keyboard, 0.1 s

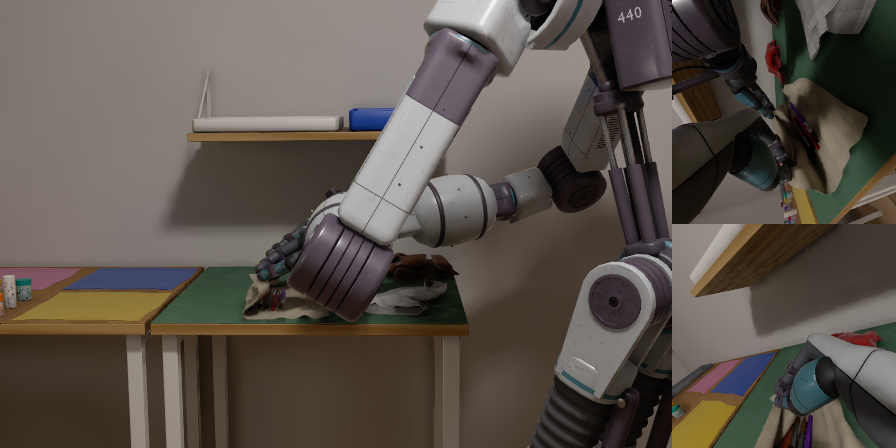R -133 359 2043, -86 50 3, -2 -9 100, 0, tips 21 46 154, 30 61 154, 6 60 155. L -137 360 1858, -86 50 4, -4 1 -100, 0, tips 21 -49 154, 30 -66 156, 6 -58 153. Base. Camera 1202, 0 14 99, 100 1 0

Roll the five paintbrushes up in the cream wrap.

R> d6 f5 L> d5 f5
